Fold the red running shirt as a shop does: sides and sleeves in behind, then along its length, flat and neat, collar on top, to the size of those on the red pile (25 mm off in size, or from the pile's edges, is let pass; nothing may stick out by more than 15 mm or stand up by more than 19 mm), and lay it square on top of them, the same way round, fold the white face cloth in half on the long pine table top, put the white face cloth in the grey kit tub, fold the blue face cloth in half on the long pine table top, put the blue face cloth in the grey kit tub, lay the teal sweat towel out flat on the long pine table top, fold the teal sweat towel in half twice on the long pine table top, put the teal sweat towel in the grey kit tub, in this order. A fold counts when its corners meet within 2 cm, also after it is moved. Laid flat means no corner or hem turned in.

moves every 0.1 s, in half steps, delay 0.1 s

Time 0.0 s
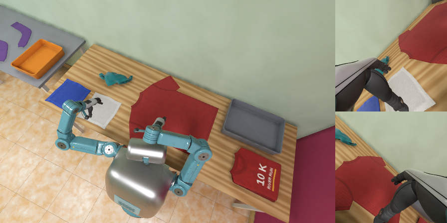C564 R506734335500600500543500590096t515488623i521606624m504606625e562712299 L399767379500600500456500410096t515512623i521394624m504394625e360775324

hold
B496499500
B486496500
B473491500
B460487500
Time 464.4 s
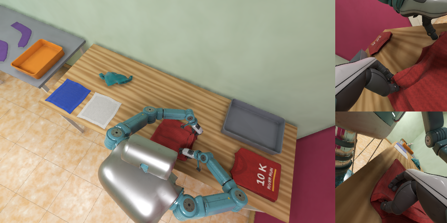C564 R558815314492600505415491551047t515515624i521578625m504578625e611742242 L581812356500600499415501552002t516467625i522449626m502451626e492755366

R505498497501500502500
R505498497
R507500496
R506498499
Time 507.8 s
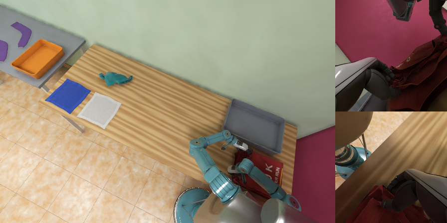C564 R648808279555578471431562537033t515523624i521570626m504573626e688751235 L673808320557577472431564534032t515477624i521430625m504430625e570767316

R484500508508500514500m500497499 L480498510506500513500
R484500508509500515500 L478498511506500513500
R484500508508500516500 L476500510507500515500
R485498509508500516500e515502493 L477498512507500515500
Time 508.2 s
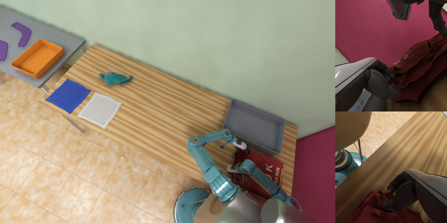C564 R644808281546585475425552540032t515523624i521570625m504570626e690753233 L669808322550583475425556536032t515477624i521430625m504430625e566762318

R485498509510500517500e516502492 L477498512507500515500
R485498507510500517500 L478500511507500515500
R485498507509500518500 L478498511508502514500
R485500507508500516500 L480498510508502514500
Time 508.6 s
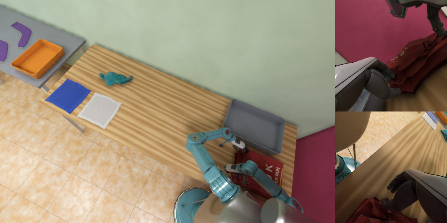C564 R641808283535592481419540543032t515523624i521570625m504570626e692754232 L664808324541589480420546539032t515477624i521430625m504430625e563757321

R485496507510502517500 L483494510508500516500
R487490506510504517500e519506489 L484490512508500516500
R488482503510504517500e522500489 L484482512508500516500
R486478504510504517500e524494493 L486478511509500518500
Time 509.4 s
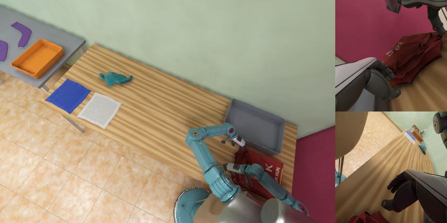C564 R634801285512599493415514550032t515523624i521570625m504570626e700755228 L656801329519598490412522543032t515477624i521430625m504430625e561745326

R496488500504502507500 L496486505503500505500
R497492499e509492499 L498492504502500503500
Re505490501
hold
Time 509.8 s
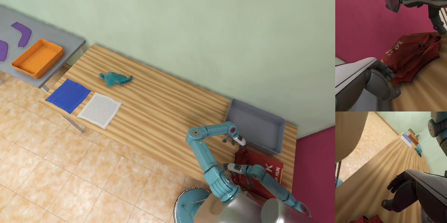C564 R633799285508600496415509552032t515523624i521570625m504570626e702754227 L655799330516598492412517543032t515477624i521430625m504430625e561743326

hold
hold
R502500499 L503498498
R505498497 L507496496
R512494493 L513494494
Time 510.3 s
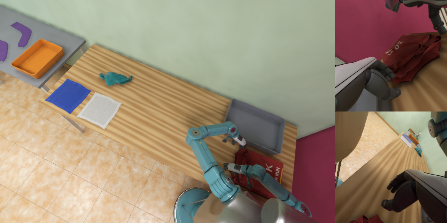C564 R633799285508600495415509552032t515523624i521570625m504570626e702754227 L656799330516598492412517543032t515477624i521430625m504430625e561743327

R517492490499498498500 L519492493
R524490485498498497500 L524490490499500498500
R527488483498498497500 L529490487
R532488480498496497500e532478490 L536488485499500498500
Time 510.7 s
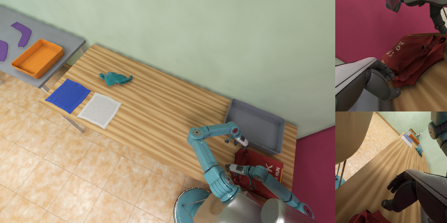C564 R637797283509599495414510551032t515523624i521570625m504570626e705753226 L659797329516598492412518543032t515477624i521430625m504430625e564744327

R538488477497496495500e535474488 L541488482e530502507
R538488477497496495500 L541490482499500498500
R535492476497496495500 L539490483500500496500
R532496480497498495500 L536494485
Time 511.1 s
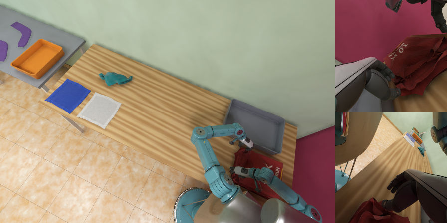C564 R644795279512599494414514548032t515523624i521570625m504570626e712749223 L667795325517598491412519543032t515477624i521430625m504430625e570745328

R531498481495498496500 L535498484499500498500
R529500482495498496500 L535502484
R530504484 L533504485
R528508485499500498500 L531508486
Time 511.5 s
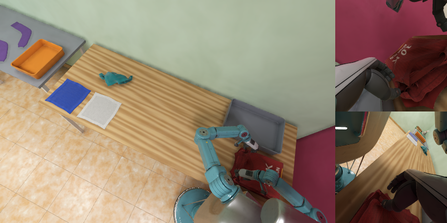C564 R650794275515598492413517547032t515523624i521570625m504570626e716748219 L674794322518598491412521543032t515477624i521430625m504430625e576747329

R527510486499500498500 L528510485
R521510488498500497500 L523512488
R515512491 L517512490
R509514495498500497500 L510514494499500498500
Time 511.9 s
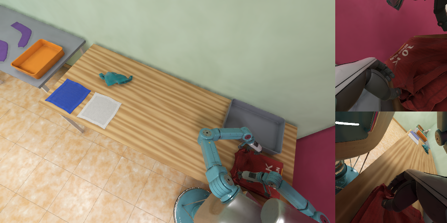C564 R656796271517598491413520546032t515523624i521570625m504570626e719748216 L681796319518598491412521543032t515477624i521430625m504430625e582750328

R503514498497500495500 L505516497498500497500
R500518500496500493500 L501518502499500494500
R499522503498500492500 L499522503498500492500
R498526501499500494500 L498526501496500493500
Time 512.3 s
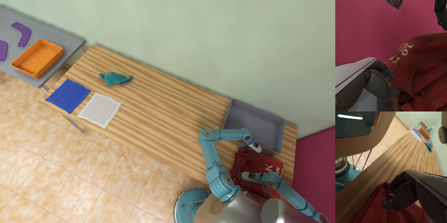C564 R658799271520597489414523546032t515523624i521570625m504570626e719748216 L683799318520597490413522543032t515477624i521430625m504430625e583752327

R497526499497500495500 L498526501496500493500
R498526501497500495500 L497526499497500495500
R498524501497500495500 L498524501500500496500
R498520501498500497500 L500520500500500496500
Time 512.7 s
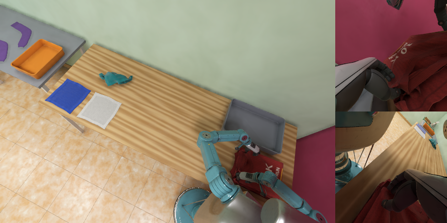C564 R658805271525596487415528545032t515523624i521570625m504570626e717750217 L682805318525596487414528542032t515477624i521430625m504430625e581756325

R500514500 L500516500498500497500
R500510500499500498500 L498512501
R500508500
L500506500
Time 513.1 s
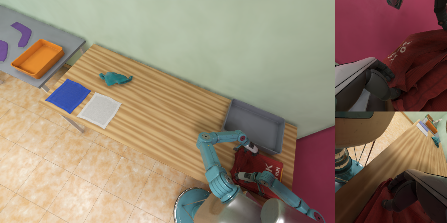C564 R658808271526595486416530545031t515523624i521570625m504570626e715751218 L682808318527595486415531542032t515476624i521430625m504430625e581758324

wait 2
Lt499501501
Rt500504500i500496500m500496500 Lt499498500i500504500m500504500
R500504500503500505500t500505500i500495500m500495500 L499508498503500505500t499496500i500505500m500505500
R500506500505500509500i500494500m500495500 L497510499505500509500t500496500i500505500m500505500
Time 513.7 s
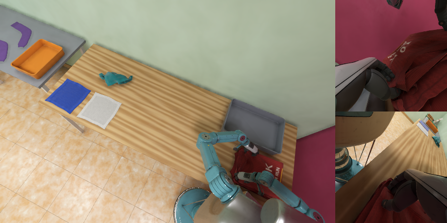C564 R657808271527595486416531545030t515524624i521569626m504569625e715751218 L682808318527595486415531542030t515475624i521431625m504430625e581758324

R499506503505500509500t500505500i500494500m500495500 L498508501503500510500t500497500i500505500m500505500
R498504504t500504500i500494500m500495500 L495506503t500497501i500506500m500505500
R497502502499500498500t500504500i500494500m500495500 L493506504499500498500i500506500m500506500e495496503
R495502503496500493500t500504500i500494500m500496500 L493506504498500492500t500497500i500507499m500506499
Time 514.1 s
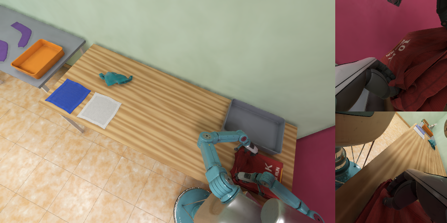C564 R657809271522597489415525546017t515530624i521561626m504562625e716753216 L682809319522597489413525543019t515470624i521436626m504436626e582757325

R493502504493500488500t500505500i500494500m500496501 L490506503494500490500t500495499i500507499m500506499
R492502507491500485500t500505500i500493500m500496501 L490506503492500486500t500495500i500507500m500506500
R492502507490500480500t500506500i500493499m500495500e469492533 L489506505491500482500i500506500m500506500
R493502504489500478500t500507500i500492498m500494500e462500530 L489508505489500478500t500496500i500508499m500507499
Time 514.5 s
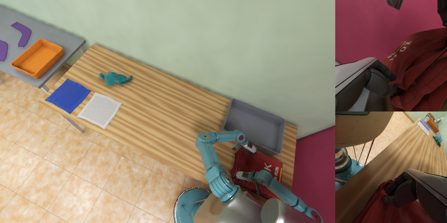C564 R656809272528595485416531545009t515533625i521556626m504557625e713752220 L681809319528595486415532542011t515466624i521441626m504440626e579758324

R491502505489500478500t500507499m500494500e459502529 L490508506489500478500t500495500i500510498m500508499
R491502505491500482500t500509499m500494500e462504526 L491508505491500482500t500495500i500509498m500507499
R497502502494500490500t501507498i499498499m500499499e476504515 L493508504495500489500t500494500i499504499m500507499
Rt502518494i498490496m501496497 Lt500495499i499508498m500505498
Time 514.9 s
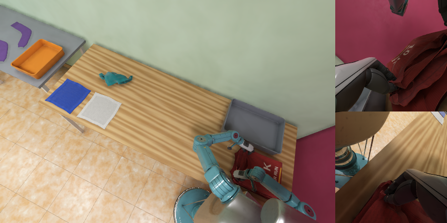C564 R654809273543588478423548541000t515537626i522550626m504550626e705752226 L679809320543588479421548539002t515463625i522445627m504446627e575763320

Rt503528488i497483492m501492495 Lt501484494i498516494m501509495
Rt504533485i497479490m501490495 Lt502474488i497524490m501513493
Lt503468485i496525488m501514492
Li496524489m501514493
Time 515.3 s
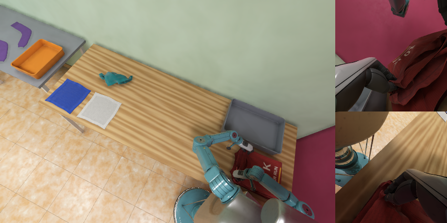C564 R654809272544587476423550541000t514540625i523550625m504550625e704752227 L679809320545586478423550538000t516462625i522447626m504447627e575764319

hold
hold
hold
hold
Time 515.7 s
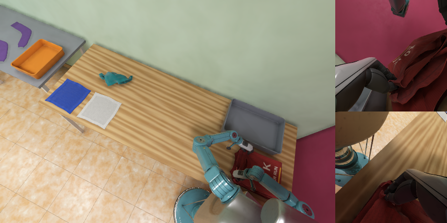C564 R654809273544587477423550541000t514540625i522550625m505550625e704752227 L679809320546586478422550538000t516462625i523447626m507448627e575764320

R501502502
hold
hold
R500502500
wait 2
R498500501
L496506500498500501500
R495500503 L492506502
R493500504 L490506503499500498500
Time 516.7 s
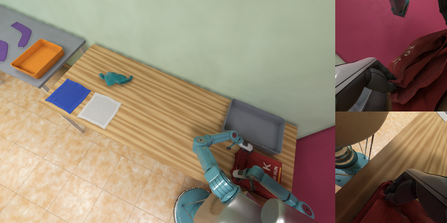C564 R654809273544587477423550541000t514540625i522549625m505550625e704752227 L679809320546586478422551538000t516462625i523447626m507448627e575764319

R491500505 L487506506
R490500503 L485506507499502498500
R490500503 L485506507498502497500
R491500505 L485504507498500497500
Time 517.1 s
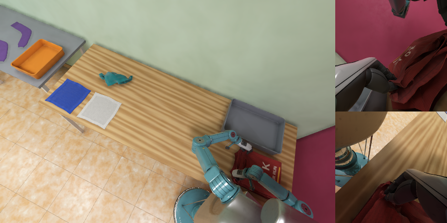C564 R653809273544587476423550541000t514540625i522549625m505550625e702752228 L678809321547585477423552537000t517462625i523447627m507448627e574764319

R491500505 L484504505499500498500
R489500505 L485504507499500498500
R489500505 L485504507498500497500
R491500505 L487504506498500497500
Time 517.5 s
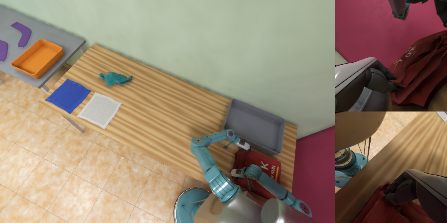C564 R651809274544587476423550541000t514540625i522549625m505550625e701752229 L675809322549584476425555537000t517462625i523447627m507448627e572765318

R493500504 L487502506
R493500504 L489502505499500498500
R495500503 L492502502
R497500502 L495502503
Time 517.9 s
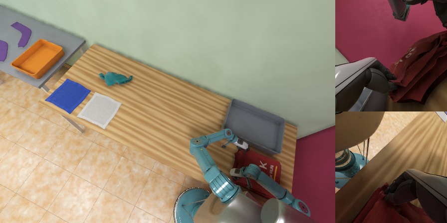C564 R649809275544587477423550541000t514540625i522549625m505550625e699752230 L673809323551582475426557536000t517462625i523447626m507448627e570765317

hold
hold
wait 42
R497502502 L498502501
R494502501 L497502502
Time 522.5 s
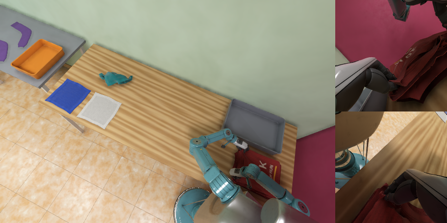C564 R649809275544587477423550541000t514540625i522549625m505550625e699752230 L672809323551582475426557536000t517462625i523447626m507448627e570765317

R492502502 L495504503
R490502503501500502500 L492504502
R489504505 L492504502
R487504506502500503500 L490506503
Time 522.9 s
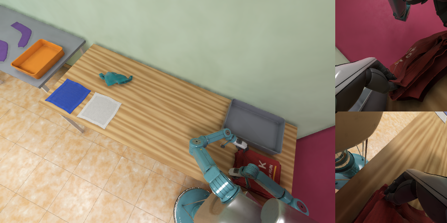C564 R647809276543587477423549541000t514540625i522549625m505550625e698752230 L671809323551582475426557536000t517462625i523447627m507448627e569765317

R488504507 L490506503
R488504507 L490508503
R491504505501500502500 L493508504
R492502502 L495508503
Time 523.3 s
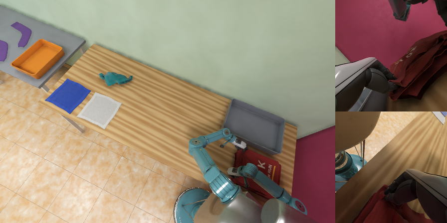C564 R645810277542588477422548541000t514540625i522549625m505550625e696753231 L670809324552582475426557536000t517462625i523447627m507448627e568765317

R497502502501500502500
hold
R498502501
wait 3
R497502502502500503500 L493508504503500505500
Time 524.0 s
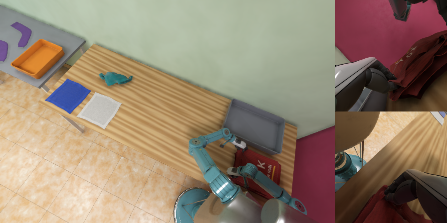C564 R644810277541588478422547542000t514540625i522549625m505550625e696753231 L670809324552582475426557536000t517462625i523447627m507448627e568765317

R495504503504500507500t504523490i497487494m500495497 L492508502505500511500t501476489i497518492m498509494
R494502501505500511500t502505496i499502499m499506499 L492508502508502516500t500494496i498503497m497496498
R497500502506500513500t502490499i499510499m499510499 L495506503509502518500t499509499i500492499m498487499
R497502502505500511500t502486500i501516501m500516501 L493504504508500516500t500514500i501491499m499485500
